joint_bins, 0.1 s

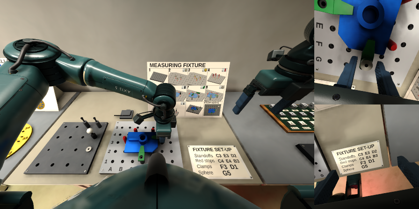R joints 111 75 -86 125 -71 107 -127, 332 -306 242, 0 0 -100, 0 -100 0, 110. L joints 101 10 -106 110 -84 73 7, 337 -20 81, 1 0 -100, 100 0 1, 35. Torso joints 395. Base. Head 0 44. Camera 112 0 477, 72 0 -69, 0 -100 0

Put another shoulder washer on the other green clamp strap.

128 128 128 128 128 128 128 255 129 129 129 129 129 128 128 80 128 128 128 128 128 128
